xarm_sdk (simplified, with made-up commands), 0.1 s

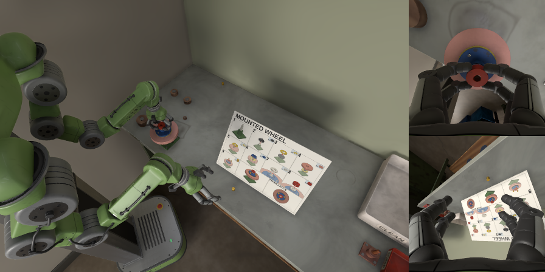R 453 -208 215, 54 -14 -83, 18 98 -5, 90, tips 19 -53 146, 18 53 146, -18 53 147, -18 -53 147. L 372 225 121, 0 0 -100, 85 -52 0, 18, tips 18 18 128, 18 -16 130, -18 -15 130, -18 16 130. Base. Camera 365 -520 1017, 16 55 -82, 91 -40 -8
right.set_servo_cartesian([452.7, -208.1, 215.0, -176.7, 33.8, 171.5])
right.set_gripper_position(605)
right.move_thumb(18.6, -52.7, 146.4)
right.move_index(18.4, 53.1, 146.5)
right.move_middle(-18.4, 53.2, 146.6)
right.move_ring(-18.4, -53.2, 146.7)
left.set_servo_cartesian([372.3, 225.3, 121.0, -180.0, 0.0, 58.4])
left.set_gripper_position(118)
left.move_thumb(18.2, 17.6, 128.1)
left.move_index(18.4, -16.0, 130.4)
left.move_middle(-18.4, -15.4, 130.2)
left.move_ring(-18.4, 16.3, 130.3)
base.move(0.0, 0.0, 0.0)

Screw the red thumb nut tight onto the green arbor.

right.set_servo_cartesian([452.9, -208.3, 215.0, -176.9, 33.8, 171.4])
right.move_thumb(18.5, -53.2, 146.4)
right.move_index(18.4, 53.9, 146.4)
right.move_middle(-18.4, 53.6, 146.4)
right.move_ring(-18.4, -52.6, 146.8)
left.set_servo_cartesian([373.1, 224.5, 121.7, -180.0, 0.1, 58.4])
left.set_gripper_position(17)
left.move_thumb(18.2, 15.3, 126.7)
left.move_index(18.4, -10.0, 127.4)
left.move_middle(-18.4, -9.9, 127.2)
left.move_ring(-18.4, 9.3, 127.3)
base.move(0.1, -0.1, 0.0)
